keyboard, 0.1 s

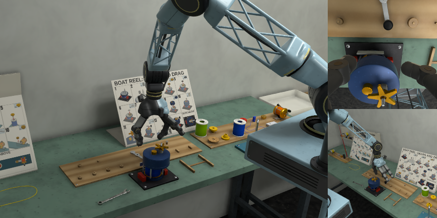R 5 797 1535, 0 100 -1, 85 0 53, 67, tips 0 -52 176, 30 124 157, 0 38 168, -30 124 157. Base. Camera 926, 3 40 92, 100 -7 0

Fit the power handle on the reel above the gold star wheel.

> a3 f10 w9 e7 x16 thumb 0 4 -5
